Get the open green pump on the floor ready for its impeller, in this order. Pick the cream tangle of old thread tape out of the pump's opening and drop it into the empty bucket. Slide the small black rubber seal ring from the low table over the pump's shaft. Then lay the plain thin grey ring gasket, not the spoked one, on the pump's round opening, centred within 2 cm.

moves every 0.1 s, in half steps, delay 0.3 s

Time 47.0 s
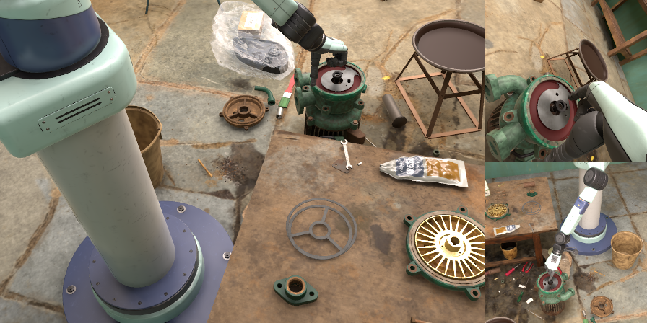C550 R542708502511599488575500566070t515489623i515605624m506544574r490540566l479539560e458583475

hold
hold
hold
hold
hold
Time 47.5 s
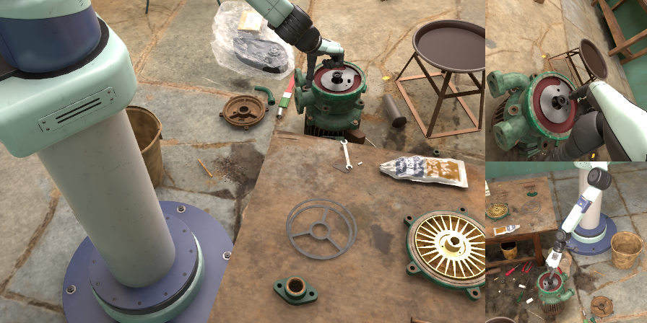C550 R540707500510599488575500566072t515488623i515606624m506544574r490540566l479539560e456582476

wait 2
Ri501500500m500500502
Ri503500500m499502516
Ri506500501m499514537
Ri507501500m500545546
Rm501558533
Ri503500500m501542513
Rm501524501
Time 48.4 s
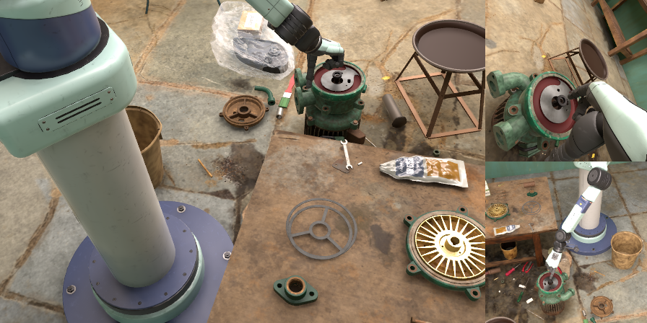C550 R540707500510599488575500566072t515488623i518606624m505545592r490540566l479539560e456582476

hold
hold
R500508500
R500520500
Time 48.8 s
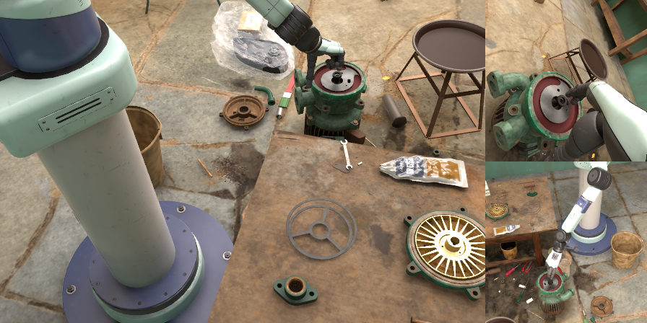C550 R540707500510599488575500566096t515488623i524606624m506601625r490540566l479539560e456582476

R500526500
R500526500
R499522498
R496520498
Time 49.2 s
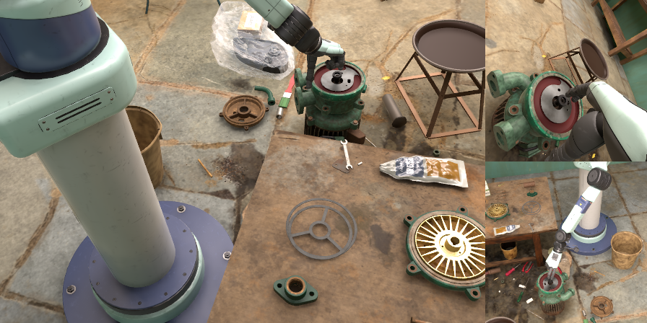C550 R540709500510599488575500566096t515488623i524606624m506606625r490540566l479539560e456583476

R495518496
R495516496
R494518495m500500501
R492522491499500503500
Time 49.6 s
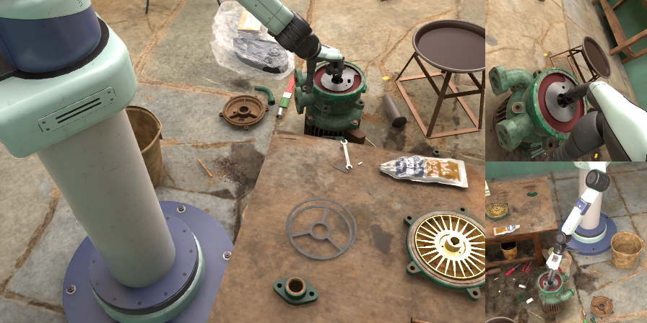C550 R540713500510599488575500566096t515488623i524606624m506606625r490540566l479539560e457587474

R492522491
hold
Rm501499502
Ri500499500m502499502
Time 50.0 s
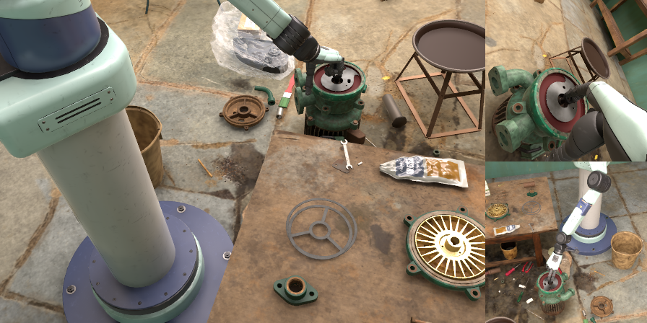C550 R539713500512599490575498566096t515488623i524606624m505607624r490540566l479539560e454590474

hold
Ri501499500m502499502
R492522491i501497501
R490526490i500495502
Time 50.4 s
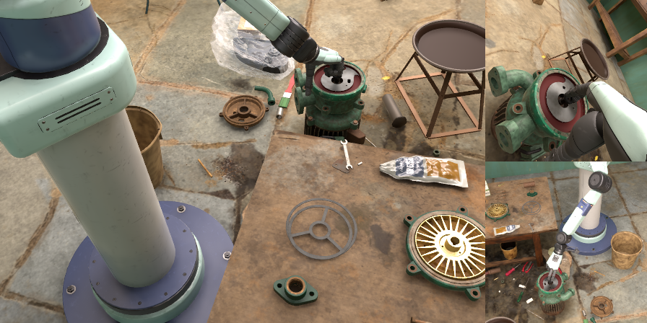C550 R539714500513599491575496566096t515488623i523606624m505607624r490540566l479539560e452592474

R488528489492500506500i500493502m503500502
R487528492491500504500i500493502m503500503
R484530491488500504500i500492502
R483530490486500505500i500491502
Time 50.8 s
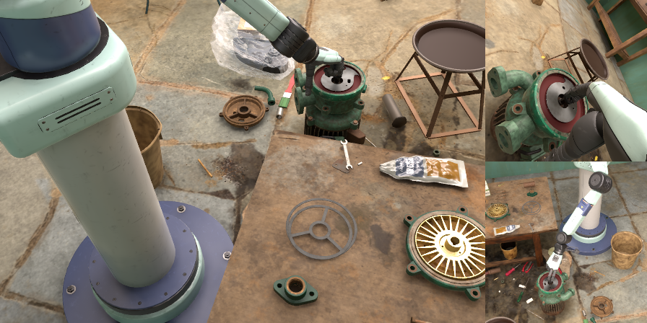C550 R539714500513599491575495566096t515488623i523605624m505606625r490540566l479539560e452592473

R483530485491500508500i500491503
R486530480497500514500i501489503m505499501
R490530478502498520500
R494530477503498522500m505496501
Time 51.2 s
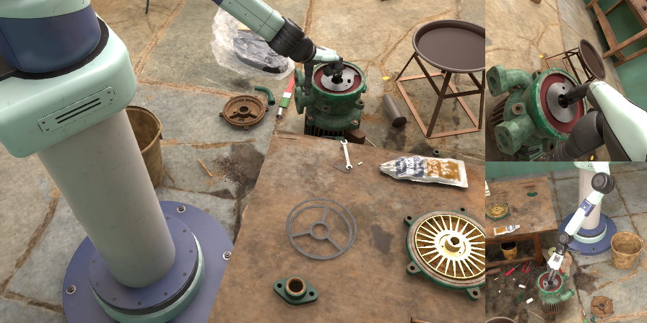C550 R539714501517598489576494565096t515488623i523604624m505607626r490540566l479539560e448595474

R496532481501498519500i500489502
R494532485i500489502m504495502
R492534488491504511500m503495502
R487534492486506507500m503495502
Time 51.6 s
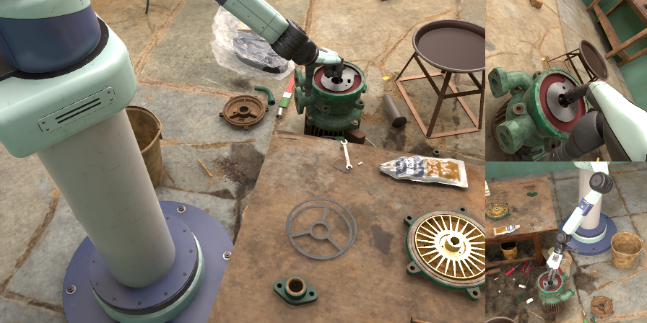C550 R539714500513599495575494566096t515488623i524603625m506609625r490540566l479539560e450594473

R484536494483506504500i498490503
R480536492482506503500i498492502
R478536489483504504500
R479534483486502507500i500495500
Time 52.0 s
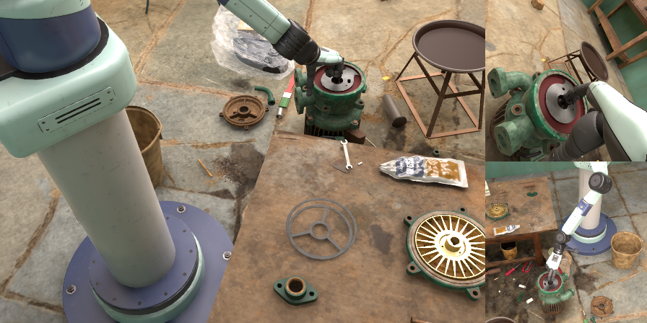C550 R540714500514599493574494567096t515488623i524599626m507606625r490540566l479539560e451594473

R480534478489500512500i501498500
R485532474495498518500i502500500
R490532475500498522500i502502500
R494532477502498520500i502502499m504493503e572474484
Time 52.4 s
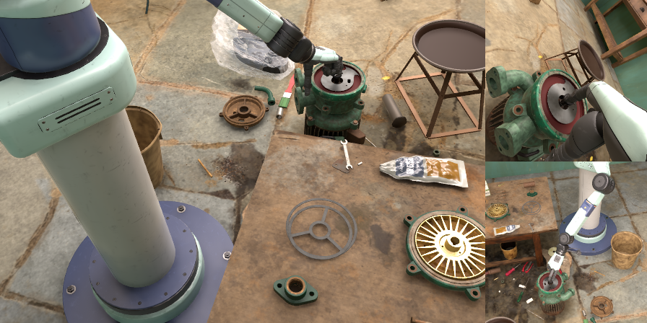C550 R539714501518598489576493565096t515488623i522596627m506608625r490540566l479539560e446596473

Ri502502499m504491503e562480484
R491532484495504513500i502502499
R488532486491504511500i502503499m503491504
R486532487490506510500i502504499m502490504
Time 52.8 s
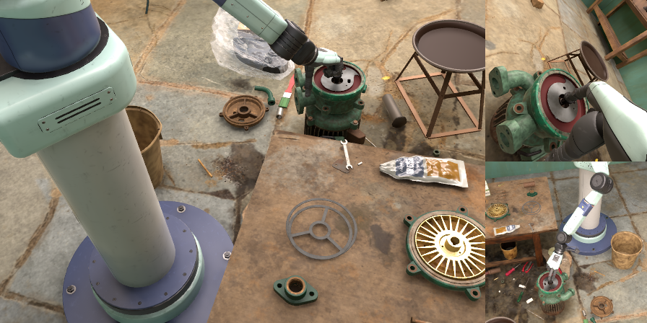C550 R539714500514599494574494567096t515488623i523600626m507610624r490540566l479539560e449595473

Ri502505498m502490504
R486534487491504511500i502506498
Ri502506498m502489503
Rm502488503
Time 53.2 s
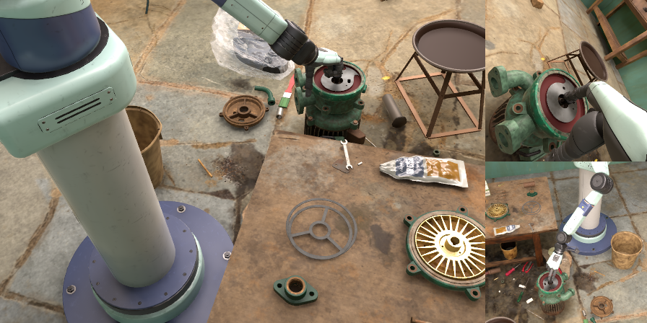C550 R539714500515599493574493566096t515488623i523602626m507609625r490540566l479539560e449595473

Ri502506498m502488503
Ri502506498m502488503
Rm502487504
Ri502506498
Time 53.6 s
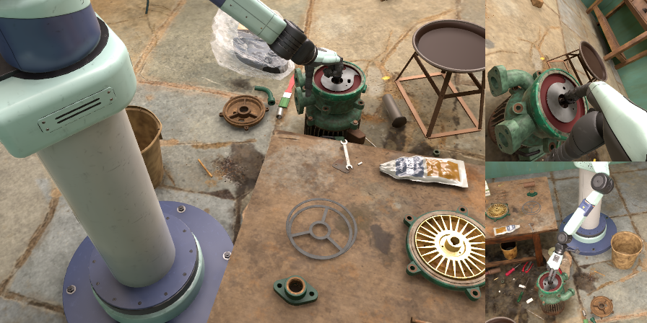C550 R539714500516598492574493567096t515488623i524604625m506609625r490540566l479539560e448596473

Rm503487503
R488530486m503487503
R492524488i502505498m503486503
R494514492
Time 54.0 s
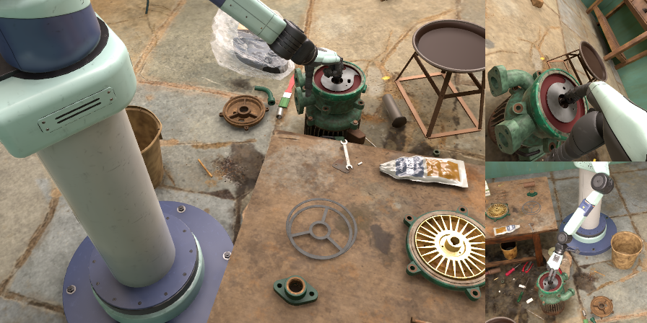C550 R539714500516598492574493567096t515488623i524605624m506608625r490540566l479539560e448596473

R498506494m503486503
R499500496i500501500
R501496497i499497501
R501492497496500508500i498496502
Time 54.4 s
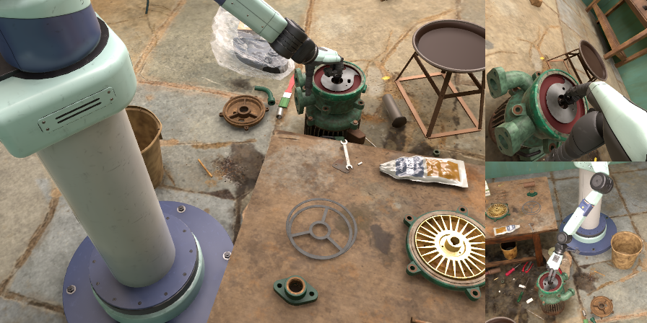C550 R540714501515599492575494566096t515488623i525610623m506606626r490540566l479539560e449594473

R499488496498500508500i499497501
R501486494501500509500m500497500
Rm498506498
Rm498510498
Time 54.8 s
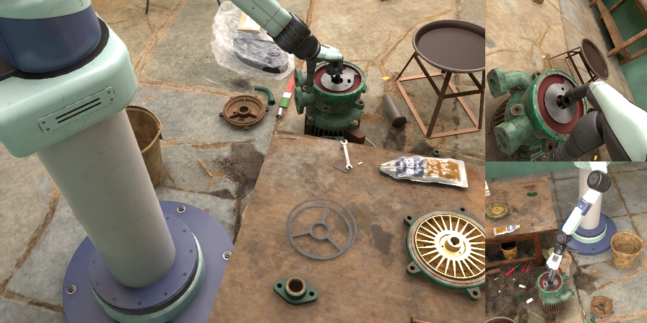C550 R540712501512599490575498566096t515488623i524606624m509597628r490540566l479539560e454589474

R500498500501500502500m498510498
hold
hold
R500486500e493490507
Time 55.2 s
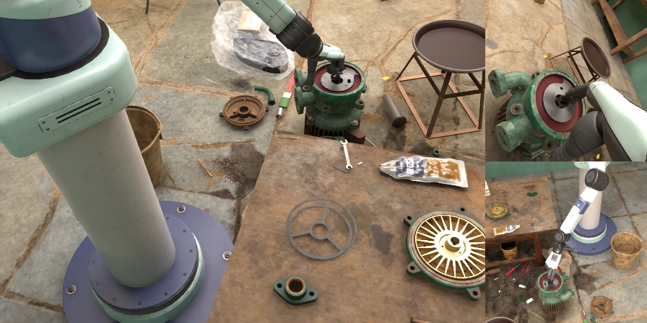C550 R540711500508599490576500566096t515488623i524606624m507602626r490540566l479539560e458585474

R500474500e492480513
R500476500e492480513
Re497490507
hold
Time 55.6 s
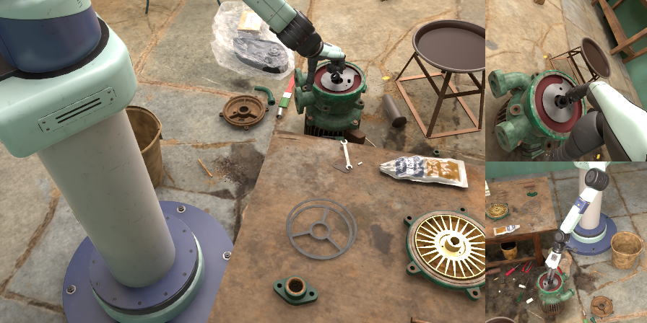C550 R540709500508599491575500566096t515488623i524606624m506606625r490540566l479539560e458584474

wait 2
Ri498500500m500493500
Ri496500500m499473495
Ri493500500m499444472
Ri493500500m500448455
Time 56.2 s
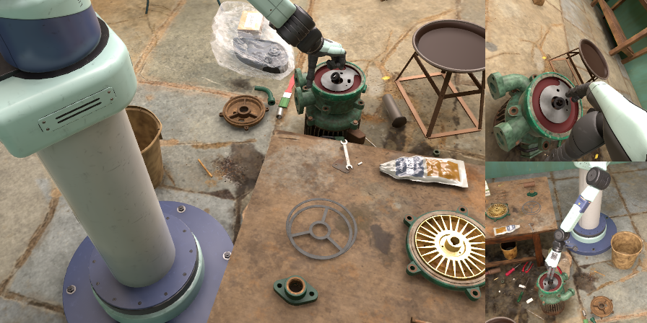C550 R540707500508599491576500566096t515488623i524606624m506606625r490540566l479539560e457582476

Rm502470460
Rm501491479
Rm500498493
Rm500499495
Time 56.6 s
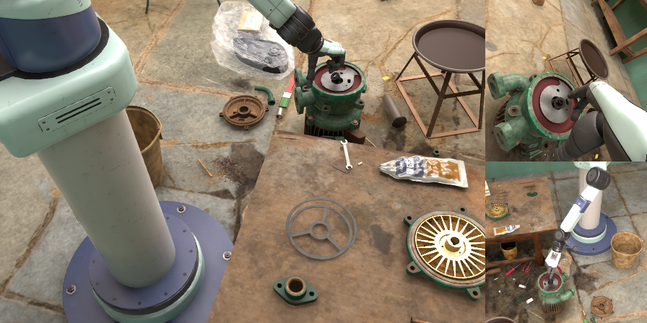C550 R540707500508599491576500566076t515488623i517606624m505552600r490540566l479539560e457582476

Rt500501500i500498501
R500500500500498500500t500512501i500482502
R499500503499496498500t500512501
R501500504498488494500t500515500
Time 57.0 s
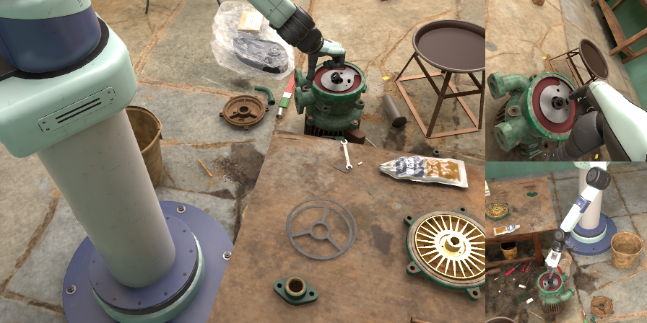C550 R540707500508599491576500566072t515488623i515606623m506543577r490540566l479539560e457582476

R502500506498482490500t500513500i500490499
R503500508496474488500t500514500i500489500
R503502508496468483500t500514500i500488500e475534495
R504502509495464482500t500502500i500499500e481532494
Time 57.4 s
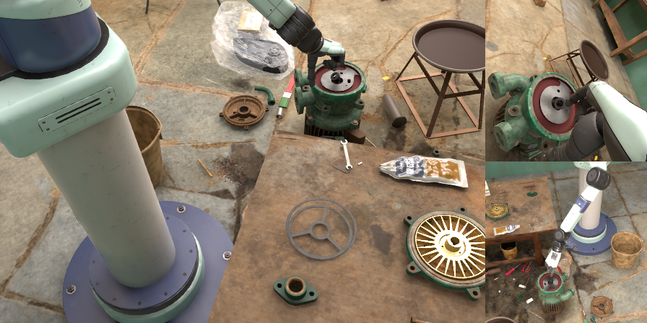C550 R540707500509599491574499568050t515501624i515588626m506543575r490540566l479539560e457582476

R504504509495462482500t501510499i501490499m500500498r500501499l500500499e487530492
R505502511495462482500t500502500i500496500m500500499r500501500e493524490
R504502509496460481500t500503500e500520490
R504502509496462481500t500502500i500497500m500500501r500500501e505516489
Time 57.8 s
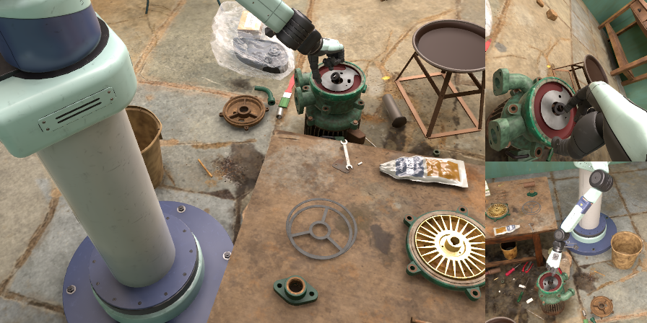C550 R541707502520598491560495580029t515516624i515577625m506543575r490540566l479539560e452588476

R504502509496462481500t501515497i501484496m500500498r500500498l500500499e509514489
R504504509495462482500t500499500i500499500m500500501r500499500l500500501e515510487
R504504509495462482500t499498501i499505501e520508486
R504504509495462482500t499494502e524506486
